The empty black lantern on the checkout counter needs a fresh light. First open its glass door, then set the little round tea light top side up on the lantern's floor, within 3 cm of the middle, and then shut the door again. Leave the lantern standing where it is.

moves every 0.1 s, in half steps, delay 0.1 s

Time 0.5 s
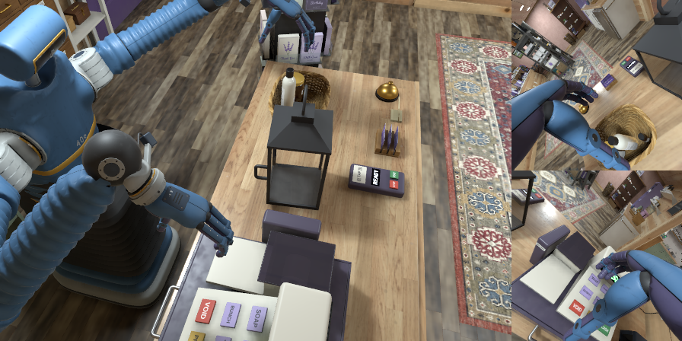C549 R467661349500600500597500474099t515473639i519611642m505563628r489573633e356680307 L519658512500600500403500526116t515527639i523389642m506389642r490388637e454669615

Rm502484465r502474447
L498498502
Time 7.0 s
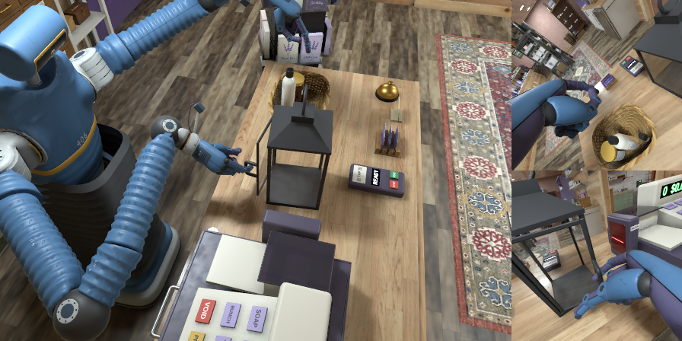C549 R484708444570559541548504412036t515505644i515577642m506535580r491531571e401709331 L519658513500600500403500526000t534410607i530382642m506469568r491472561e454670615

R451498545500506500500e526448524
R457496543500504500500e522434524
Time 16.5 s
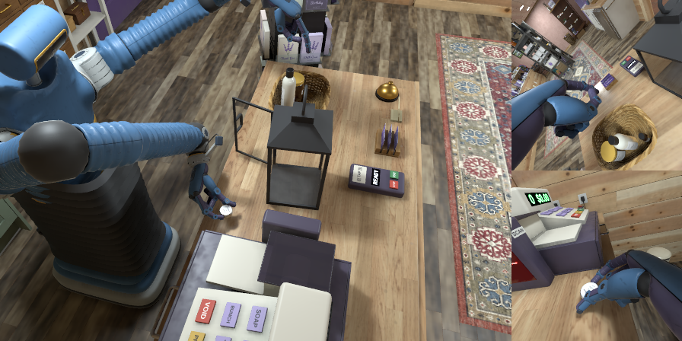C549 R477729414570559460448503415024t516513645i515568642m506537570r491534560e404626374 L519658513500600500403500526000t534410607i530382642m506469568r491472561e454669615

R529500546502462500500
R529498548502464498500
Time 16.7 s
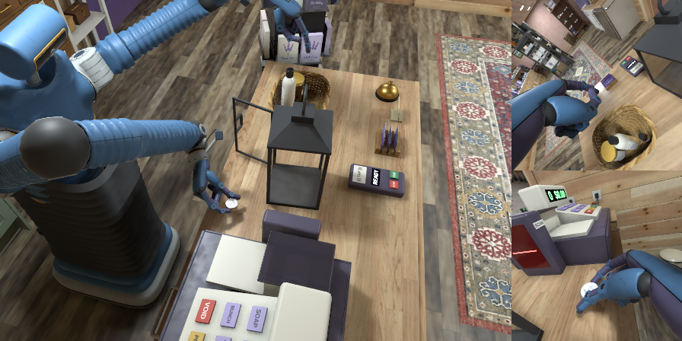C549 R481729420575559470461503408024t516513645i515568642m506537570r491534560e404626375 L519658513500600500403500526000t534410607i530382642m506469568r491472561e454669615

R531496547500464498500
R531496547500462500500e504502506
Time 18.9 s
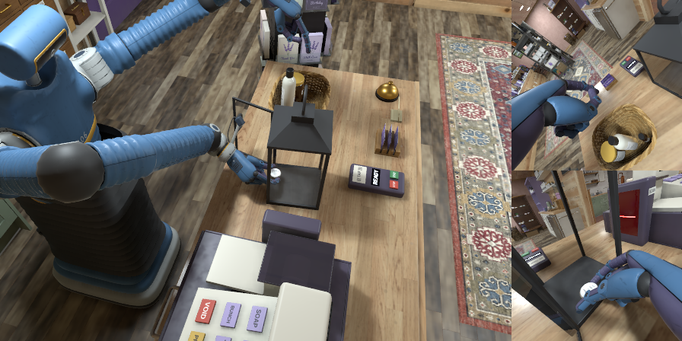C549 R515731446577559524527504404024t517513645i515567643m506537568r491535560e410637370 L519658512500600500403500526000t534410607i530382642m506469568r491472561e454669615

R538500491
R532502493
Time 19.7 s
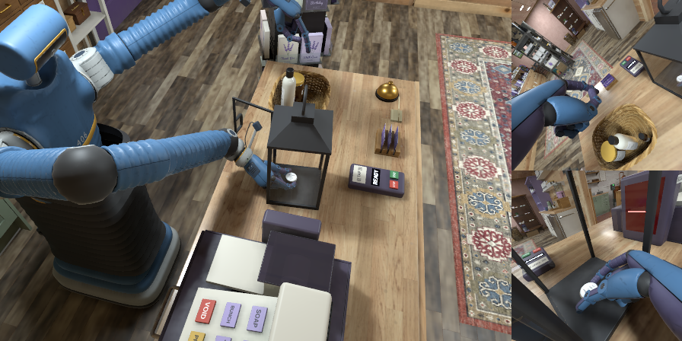C549 R524734444577558524527504404024t517513645i515567643m506537568r491535560e413640371 L519658513500600500403500526000t534410607i530382642m506469568r491472561e454669615

hold
Rt500503500i500497499 L492502496498504498500
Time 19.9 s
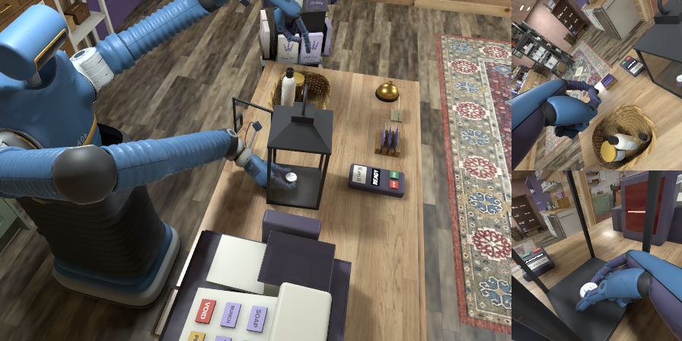C549 R524734444577558525527504404024t517513645i515567643m506537568r491535560e413640371 L519658512500600500403500526000t534410607i530382642m506469568r491472561e454669615

Rt500499500i500499500 L484508494496510494500
Ri500501500 L478516492492516492500
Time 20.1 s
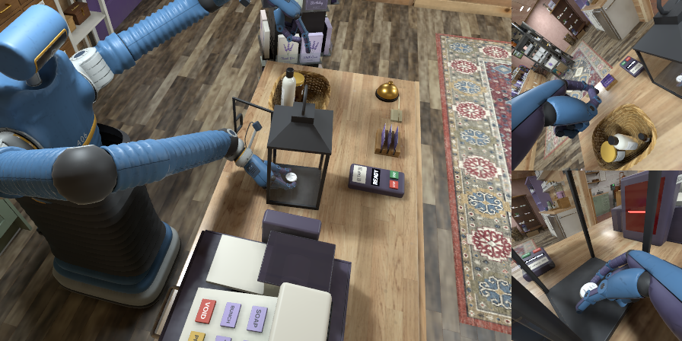C549 R524734444577558525527504404025t517513644i515568643m506537568r491535560e413640371 L519659512501600499404501528000t534410607i530382642m506469568r491472561e453671616

R496492500 L472522490490520490500
R490484500498500500500t500499500i500501500 L470526491490522488500
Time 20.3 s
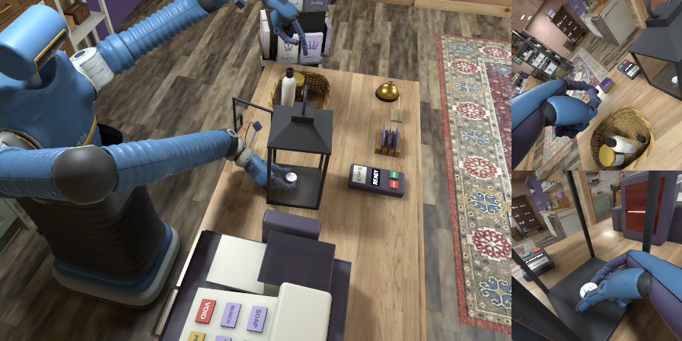C549 R524734444577558525527504404026t517512644i515569643m506537568r491535560e413640371 L517661511504600496406505534000t534410607i530382642m506469568r491472561e452675620

R482474500498502500500i500501500 L466530489488524488500
R470478503t499496500i500506500m500500502r500499503 L464530489488526488500
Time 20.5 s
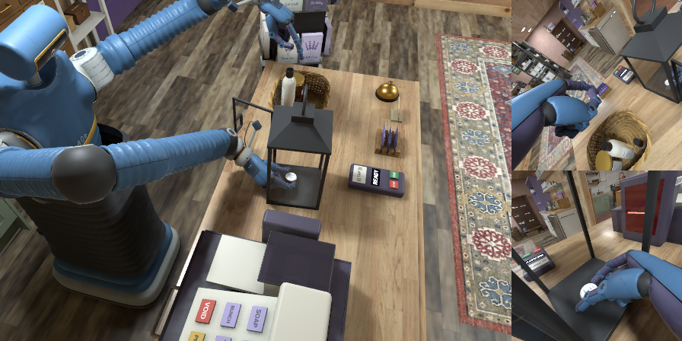C549 R523731444578559524527503404027t517511644i515569643m506537568r491535560e412638371 L513665510509599490411513543000t534410607i530382642m506469568r491472561e450679624

R458486505m500498505r500498506 L464530491488526486500
R450492505t499499499i500503499m500499504r500497507 L466530489486526486500e475546544
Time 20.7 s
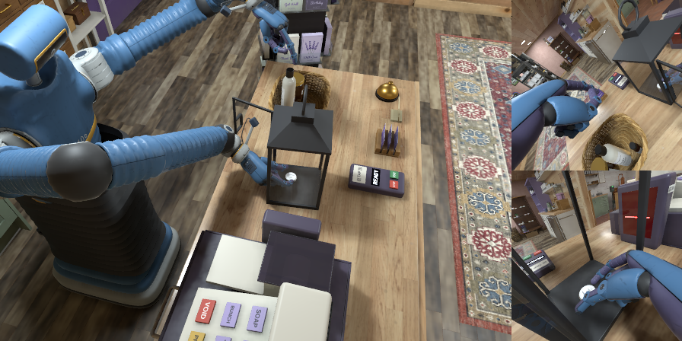C549 R518730445578559523527503404032t516508645i515574643m506536571r491534563e410637371 L510669508513598485416519551000t534410607i530382642m506469568r491472561e448684629

R442496507m500497506r500498506 L466532489486528488500e473542540
R434496509t499501500m500498505r500499504 L466532489488528488500e475542536
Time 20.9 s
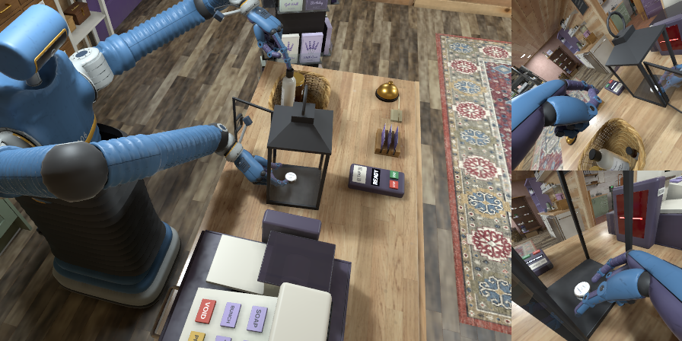C549 R514730446578558523527503404032t516508644i515574642m506536572r491532567e409635370 L507672507516597480421524556000t534410607i530382642m506469568r491472561e445688633

R428496511m500498505 L466532489488526488500e475546536
R422488507m500499504r500500501 L466530489486526488500e473542534
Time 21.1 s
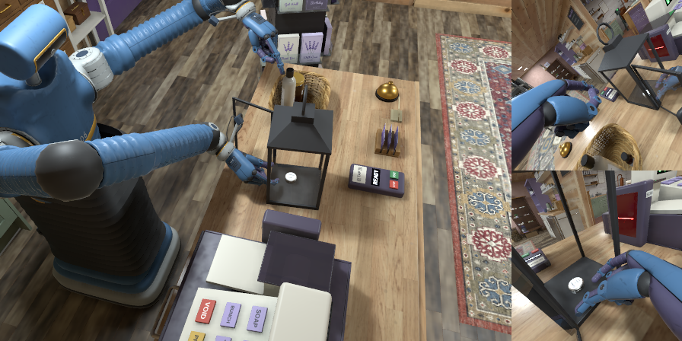C549 R507730447578558523527503404031t516509644i515574642m506534575r491531569e407634369 L504675506518595475428530563000t534410607i530382642m506469568r491472561e442692637

R416482499500498502500m500500503r500500501 L468532491486526488500e469538537
R418474477500494502500m500500503 L468532489488526486500e471540535
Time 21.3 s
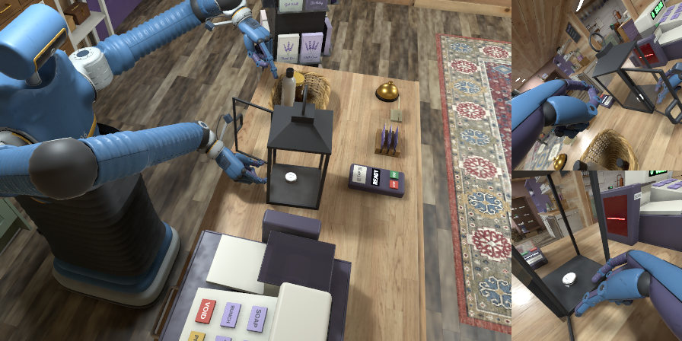C549 R499729448578558523527503404031t516508644i515574642m506534577r491531570e403631367 L501679505519593468436537568000t534410607i530382642m506469568r491472561e439696641

R421470451500492500500e433482437 L468532489488526486500e473540530
R429468429502490500500m500500503e417488417 L468532487488528488500
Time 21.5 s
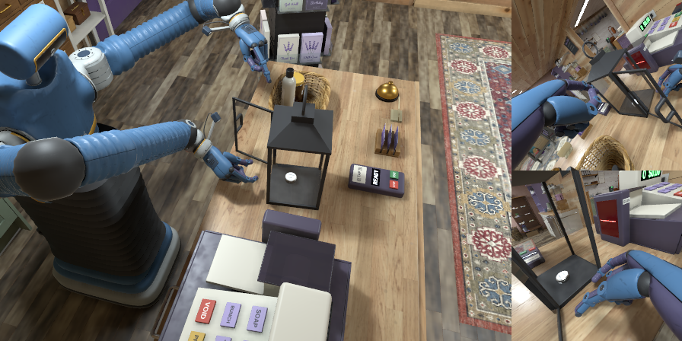C549 R490726445577559525529503404031t516508644i515574642m506534578r491531570e396629360 L497683503521590462445543572000t534410607i530382642m506469568r491472561e436700644

R437466419502488500500e404496408 L468530489488526488500
R441472419500488500500e402506410 L470530491488524488500
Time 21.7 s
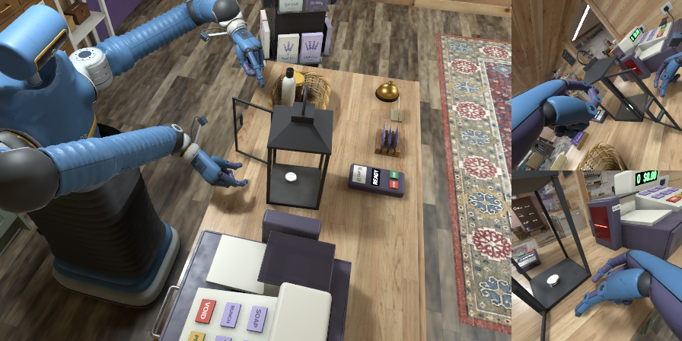C549 R483723437576558529533504406031t516508644i515574642m506534579r491531570e385628350 L494686502521587456455548575000t534410607i530382642m506469568r491472561e433702647

R447476427500490500500e407518416 L474528492488522490500
R459478445500492500500e425536421 L482520494492518492500
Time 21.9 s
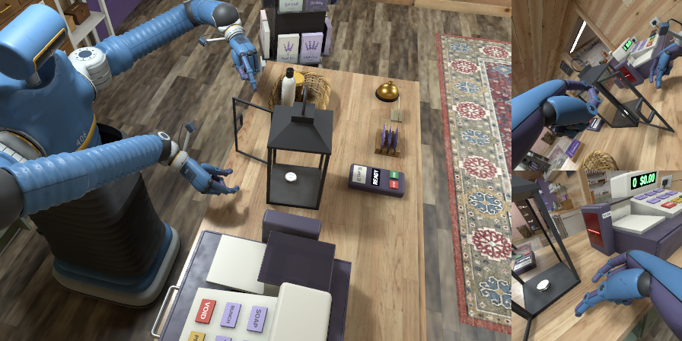C549 R475719427575558533538504407031t516508644i515574642m506534579r491531570e374629340 L490690500521584449466555576000t534410607i530382642m506469568r491472561e430705649

R469484459500494500500e447550431 L488514494494512496500
R484490476e475536458 L492506496496506498500
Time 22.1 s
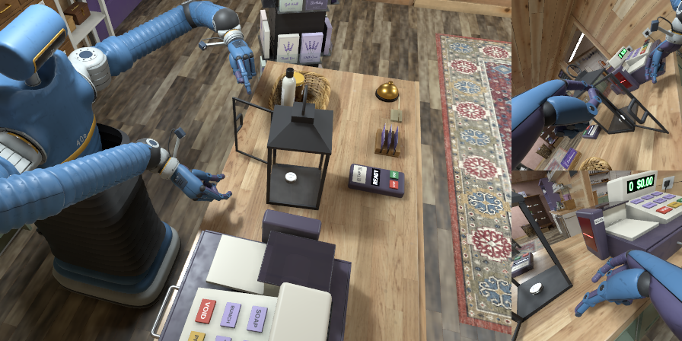C549 R473718423574558534540504408031t516508644i515574642m506534579r491531570e367634333 L489692500521582447470557577000t534410607i530382642m506469568r491472561e429707650

hold
hold
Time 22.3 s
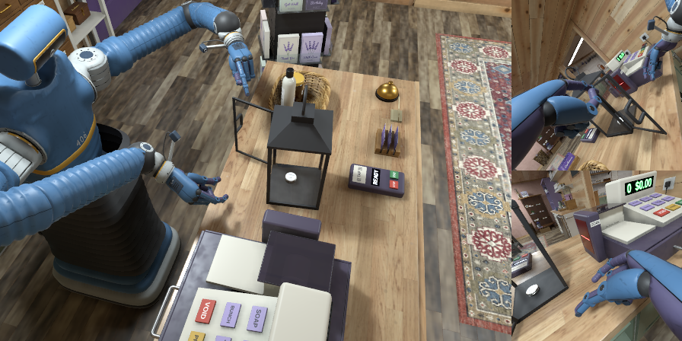C549 R471718421574558535540504409031t516508644i515574642m506534579r491531570e366636331 L489692499520582446471558576000t534410607i530382642m506469568r491472561e428707651

hold
hold
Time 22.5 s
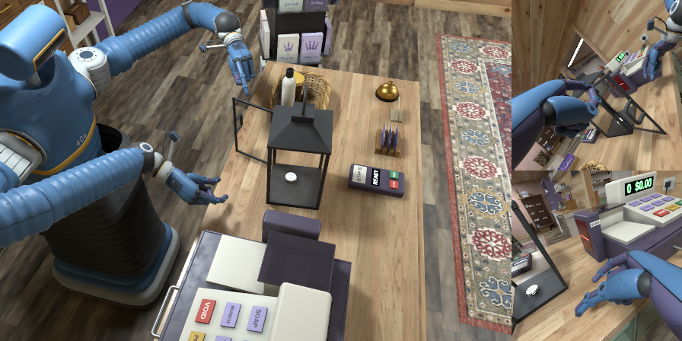C549 R471718422574558535540503408031t516508644i515574642m506534579r491531570e366636331 L489692500520582446471558576000t534410607i530382642m506469568r491472561e428707651

hold
L496494496
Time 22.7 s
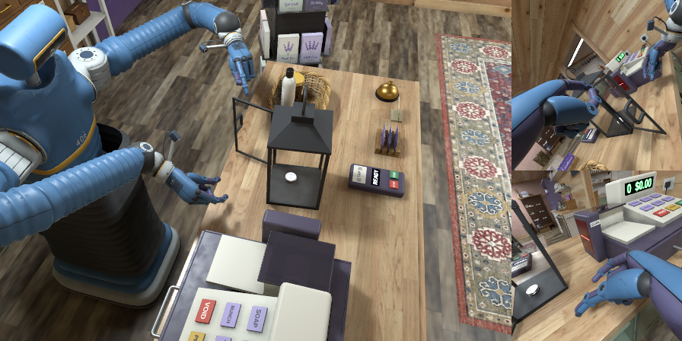C549 R471718422574558535540504408031t516508644i515574642m506534579r491531570e366636331 L489692500520582446471558576000t534410607i530382642m506469568r491472561e429707651

L494494496
L494494496500502500500
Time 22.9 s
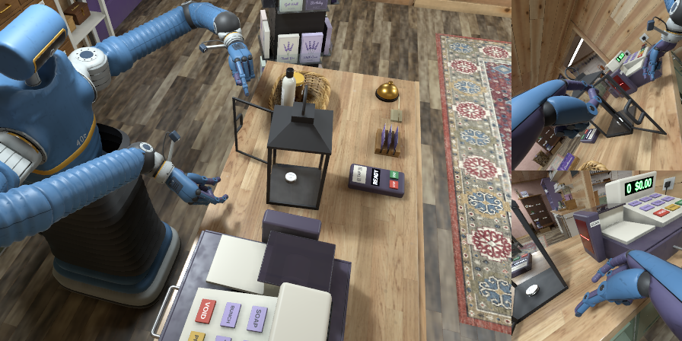C549 R471718422574558535540504408031t516508644i515574642m506534579r491531570e366636331 L489692499520582446471558576000t534410607i530382642m506469568r491472561e429707651

hold
hold
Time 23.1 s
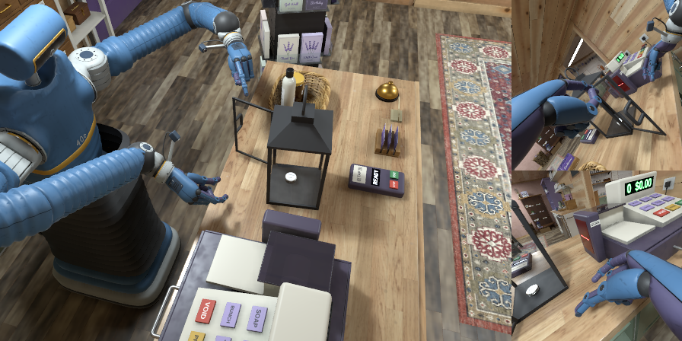C549 R471718422574558535540504408031t516508644i515574642m506534579r491531570e366636331 L488692499519582446472558577000t534410607i530382642m506469568r491472561e429707650

hold
L490498484
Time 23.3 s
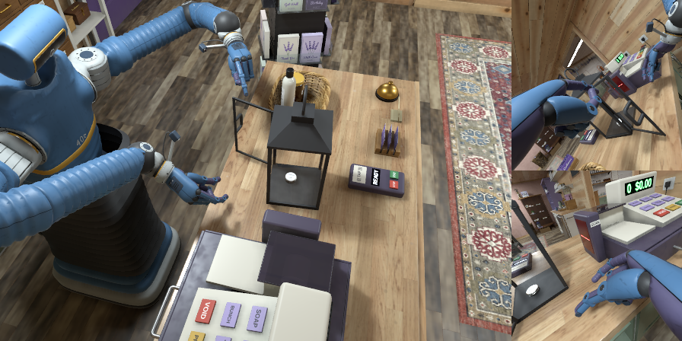C549 R472718422574558535540504408031t516508644i515574642m506534579r491531570e366636331 L488692499519582446472558577000t534410607i530382642m506469568r491472561e429707650

L481500468502500500500
L477500460
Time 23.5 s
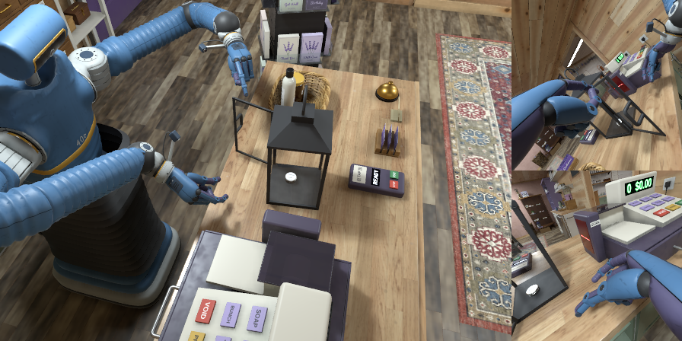C549 R471718422574558535540504408031t516508644i515574642m506534579r491531570e366636331 L487692496519582446472557577000t534410607i530382642m506469568r491472561e431707649

L475500460502498498500
L473498460500492498500
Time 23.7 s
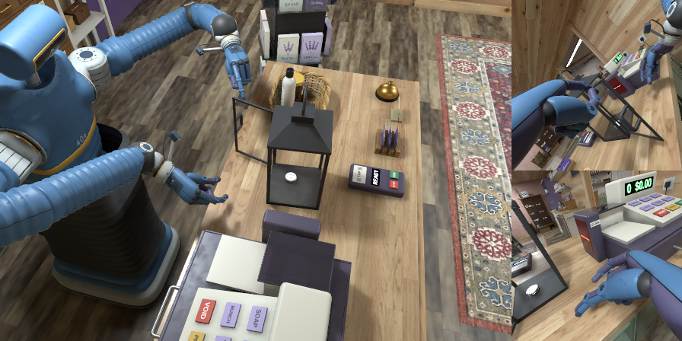C549 R471718422574558535540504408031t516508644i515574642m506534579r491531570e366636331 L485693493520582446472557577000t534410607i530382642m506469568r491472561e433707647

R496496498 L469496457500488500500
L469496445500486500500
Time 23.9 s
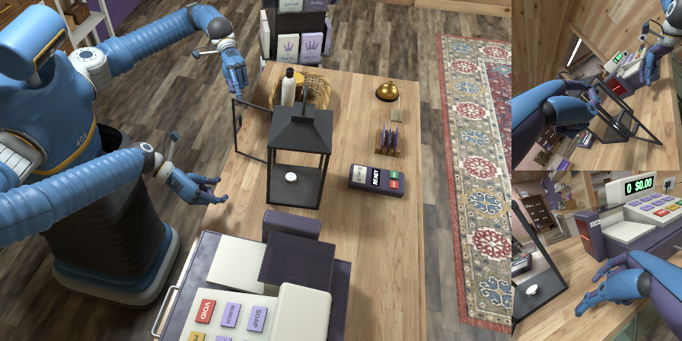C549 R471718422574558535540504408031t516508644i515574642m506534579r491531570e366636331 L482693488522582447468557576000t534410607i530382642m506469568r491472561e436706644

L469498431500482500500
L477502420500480500500e565494429
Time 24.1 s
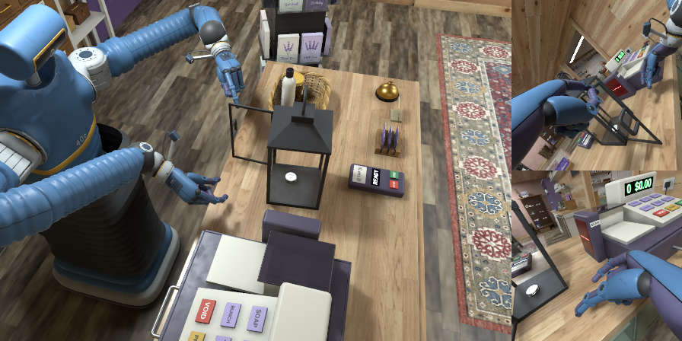C549 R471717422574558534540503408031t516508644i515574642m506534579r491531570e366636331 L480693483524582448465557574000t534410607i530382642m506469568r491472561e442706638

L485506416500478498500e569496421
L497508416500476498500
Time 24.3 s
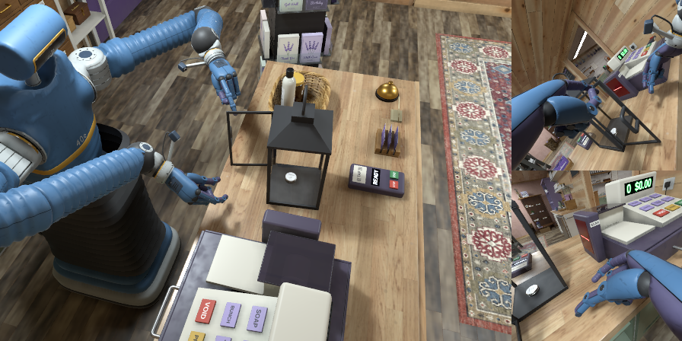C549 R471718421574558535540504408031t516508644i515574642m506534579r491531570e366636331 L478694474528582451459557571000t534410607i530382642m506469568r491472561e449705630

L507510418500476500500
L519512422502478500500
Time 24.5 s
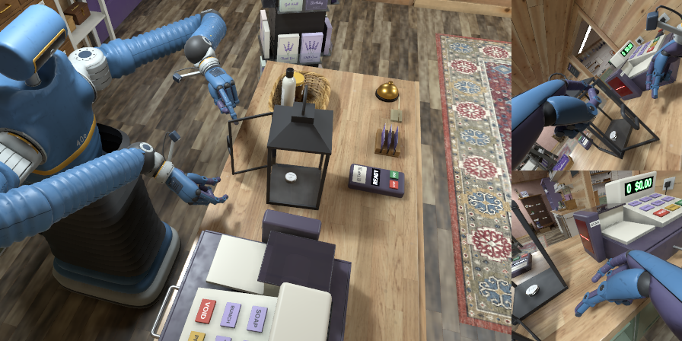C549 R471718421574558535540504408031t516508644i515574642m506534579r491531570e366636331 L479695465533582453453557567000t534410607i530382642m506469568r491472561e457706620

L529512427502478498500
L533508441500478498500
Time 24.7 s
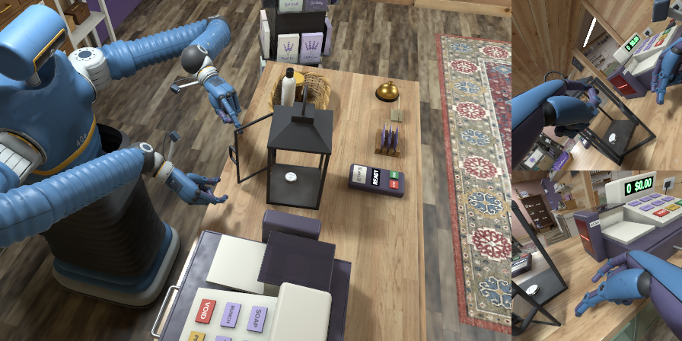C549 R471718421574558535540504408031t516508644i515574642m506534579r491531570e366636331 L482696457536582456447557563000t534410607i530382642m506469568r491472561e463706609

L533506455500482498500e531506435
R498496502 L531502469500486498500e519498456
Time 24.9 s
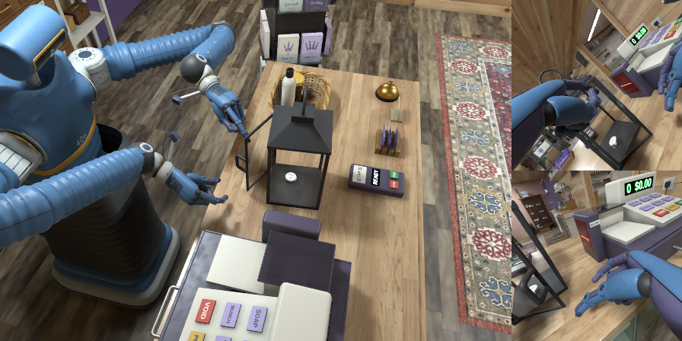C549 R471718421574558535540504408031t516508644i515574642m506534579r491531570e366636331 L487698451540582460442557558000t534410607i530382642m506469568r491472561e466707602

L526498480500488498500e513498468
L520496488500492500500e510502476
